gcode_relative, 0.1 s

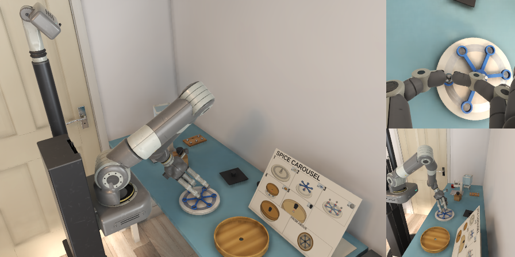R 451 145 65, 54 -12 -84, 1 -99 15, 8, tips 0 -19 158, 30 111 168, 0 12 160, -30 101 173. Camera -187 -1024 1073, 44 76 -47, 85 -52 -5

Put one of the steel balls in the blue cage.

G91 G1 X-1.2 Y-0.9 Z-7.2 A-0.1 B0.1 C-0.1 S0.0
